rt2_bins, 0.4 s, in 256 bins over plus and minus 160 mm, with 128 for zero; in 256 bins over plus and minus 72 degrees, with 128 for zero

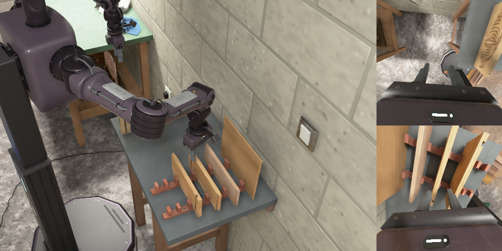R 389 -421 164, 0 0 -100, -99 -17 0, 40. L 435 234 240, 0 0 -100, -22 -98 0, 50. Base. Camera -290 -1264 1286, 45 59 -67, 80 -60 0

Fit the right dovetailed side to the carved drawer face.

0 117 56 124 128 128 101 162 128 128 128 128 128 128 139 128 128 128
